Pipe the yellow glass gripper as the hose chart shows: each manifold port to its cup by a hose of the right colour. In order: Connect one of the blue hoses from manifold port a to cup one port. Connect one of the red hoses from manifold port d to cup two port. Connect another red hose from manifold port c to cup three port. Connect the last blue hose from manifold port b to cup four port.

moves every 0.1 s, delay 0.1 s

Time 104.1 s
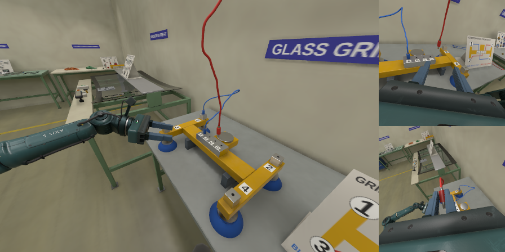C532 R533440324463544582591500542014e589479257 L485563342597524509510500400056e380552282

hold
hold
hold
hold
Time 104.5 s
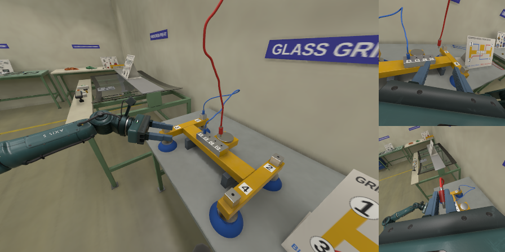C532 R533440324463544582591500542014e589479257 L485563342597524509510500400056e380552282

hold
hold
hold
hold
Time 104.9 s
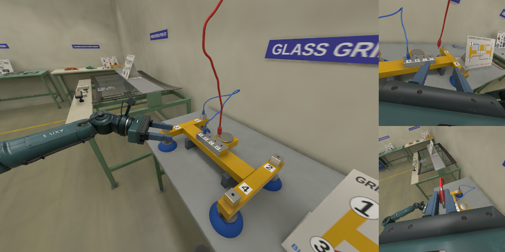C532 R533440324463544582591500542014e589479257 L485563342597524509510500400056e380552282

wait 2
L512501503
L526502506500500500503
L539502508
L546502510500500500495
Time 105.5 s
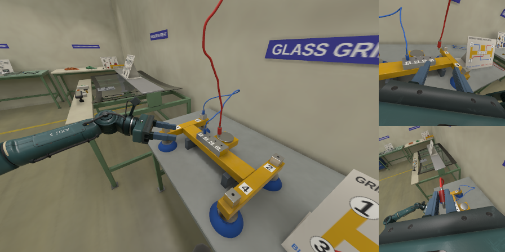C532 R533440324463544582591500542014e589479257 L492563344597524509509500400059e385553288

L549502510
L550503510500500500495
L547503510
L543502509
